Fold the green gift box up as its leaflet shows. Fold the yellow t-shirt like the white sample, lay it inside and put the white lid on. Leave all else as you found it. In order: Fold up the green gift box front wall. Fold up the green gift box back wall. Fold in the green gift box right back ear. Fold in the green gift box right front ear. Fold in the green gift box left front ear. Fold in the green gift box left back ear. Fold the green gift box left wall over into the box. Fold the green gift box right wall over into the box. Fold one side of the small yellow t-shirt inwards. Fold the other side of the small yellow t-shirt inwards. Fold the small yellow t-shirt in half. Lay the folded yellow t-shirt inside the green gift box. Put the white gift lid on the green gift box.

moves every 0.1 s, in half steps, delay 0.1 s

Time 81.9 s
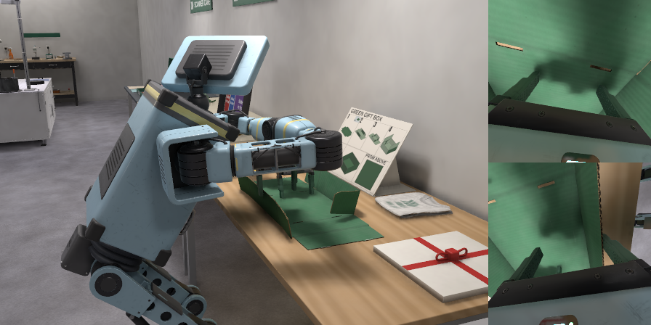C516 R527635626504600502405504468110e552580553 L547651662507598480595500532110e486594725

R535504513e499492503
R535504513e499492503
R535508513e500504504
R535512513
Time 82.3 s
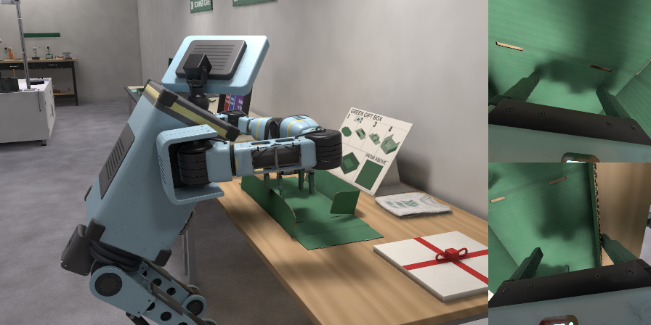C516 R533636628504600502405504468110e552579553 L547651662507598480595500532110e486594725

R534516511
R532518512
R527520509
R522520507
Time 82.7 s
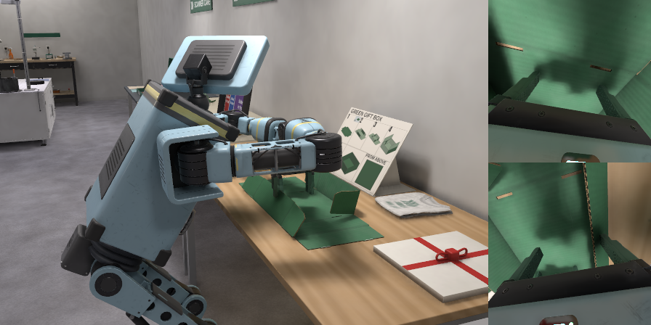C516 R540639630504600501405504468110e552581554 L547651662507598480595500532110e486594725

R514514503
hold
hold
hold
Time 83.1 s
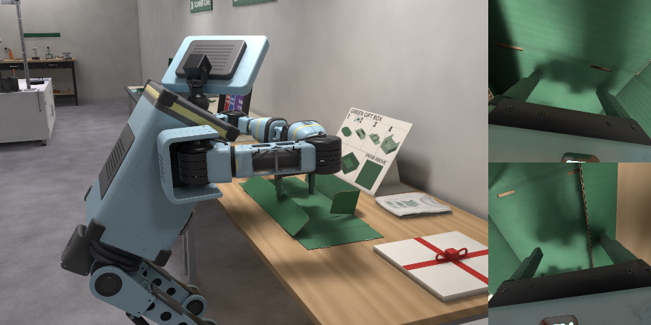C516 R542641631503600502405504468110e552583555 L547651662507598480595500532110e486594725

hold
hold
hold
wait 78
R497498499
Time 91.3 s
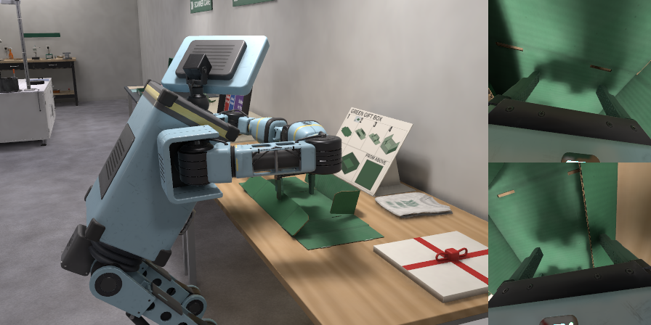C516 R542641631503600502405504468110e552583555 L547651662507598480595500532110e486594725

R490490497
R483486494
R478484491
R473486491
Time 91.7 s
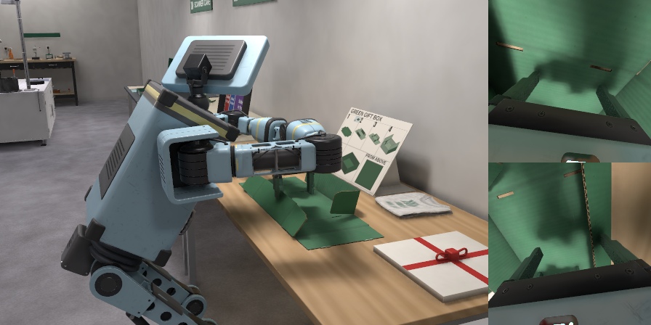C516 R540639630504600502405504468110e552582554 L547651662507598480595500532110e486594725

R471490490
R465494487
R464498483e500488494
R469502480
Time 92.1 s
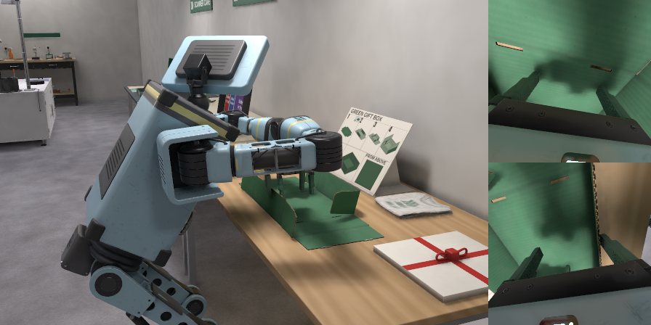C516 R532636628504600502405505468110e552580553 L547651662507598480595500532110e486594725

R475506477
R476512470
R480516463
R488514462
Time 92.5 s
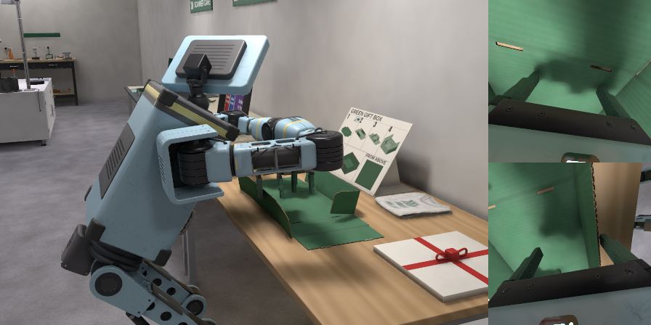C516 R525637621505600502405505468110e553580548 L547651662507598480595500532110e486594725

R495512463498500501460
R498512454498500501460
R496514444500500500460
R499514439500500500461
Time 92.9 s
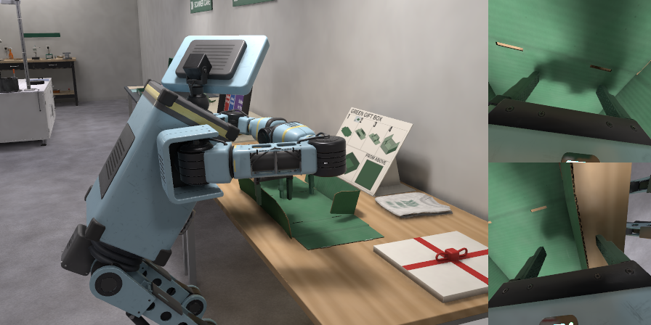C516 R523640611505600502405505468081e552582539 L547651662507598480595500532110e486594725

R500514438
R507514440
R516512441e484500429
R523508440
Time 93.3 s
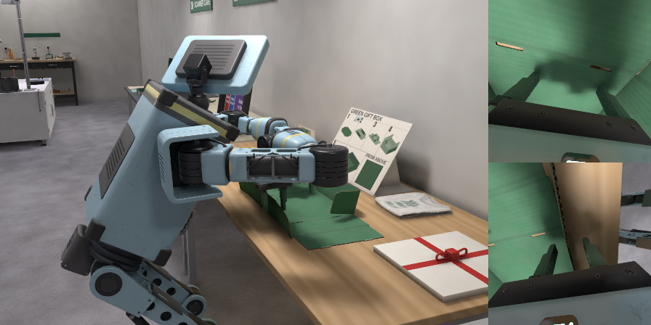C516 R523642599505600502405505468050e551583527 L547651662507598480595500532110e486594725

R524506444
R523508447
R521508454
R518506463
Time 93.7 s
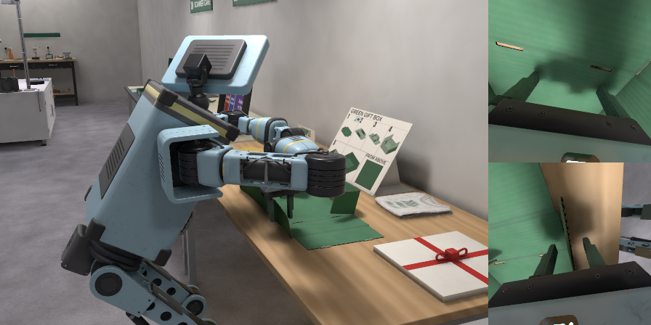C516 R527644586505600502405505468050e545584511 L547651662507598480595500532110e486594725

R514504474
R508502486
hold
hold
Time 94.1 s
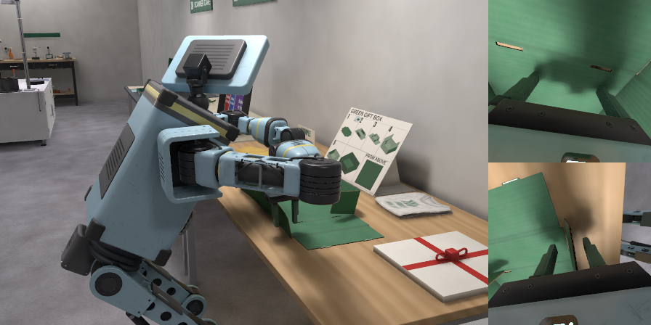C516 R529645580505600502405505468050e542584504 L547651662507598480595500532110e486594725

hold
hold
hold
R505502502
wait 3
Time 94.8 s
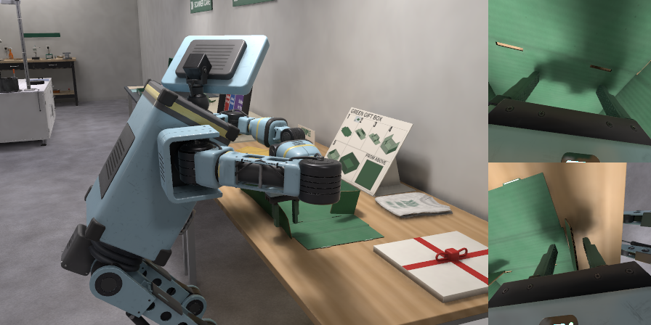C516 R530645580505600502405505468050e542584504 L547651662507598480595500532110e486594725

R518500502
R534500505
R543502506
R546502509
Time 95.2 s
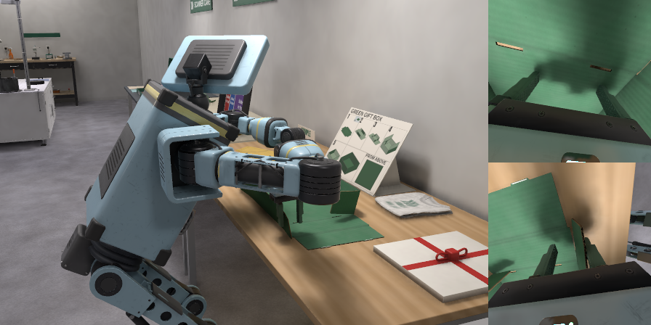C516 R534644580504600501405505468050e542584503 L547651662507598480595500532110e486594725

R545502513e505494509
R543502518e509492518
R541500523
R537500531
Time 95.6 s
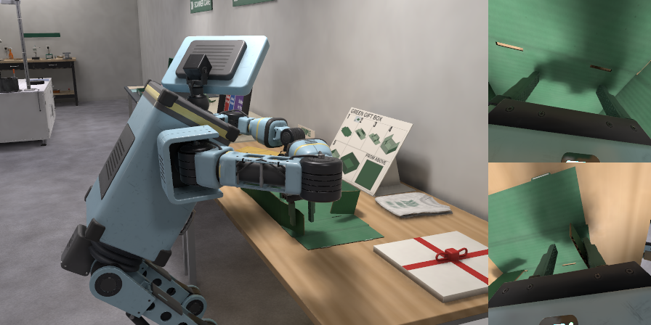C516 R544645584504600501405504468050e543584507 L547651662507598480595500532110e486594725

R535502536
R530502540
R523502545
R519500551
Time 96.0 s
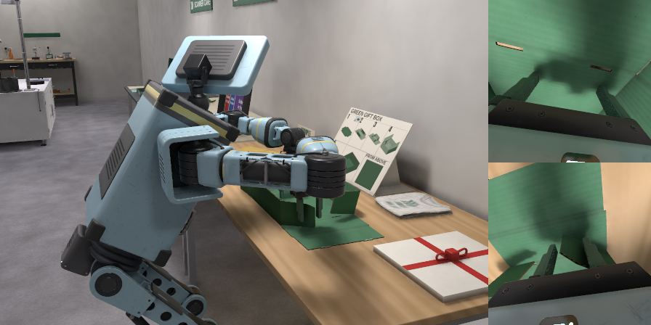C516 R550645591504600501405504468050e546584513 L547651662507598480595500532110e486594725

R511500553
R503502554
R495502549e512494545
R489502545
